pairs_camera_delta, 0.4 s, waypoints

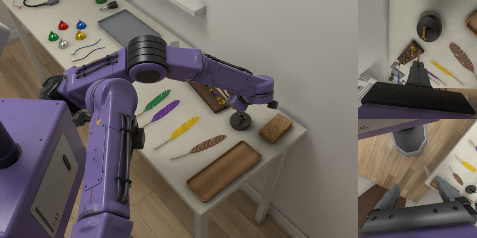R -114 101 793, 4 65 76, 10 -76 65, 94. L 173 -63 1150, -22 9 97, -50 84 -19, 4. Camera 965, -4 -65 -76

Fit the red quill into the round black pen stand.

R: position x=+0 y=+0 z=+0 | L: position x=+14 y=+14 z=+6 rotation rx=-1.1 ry=-0.4 rz=-0.6 grip=-3
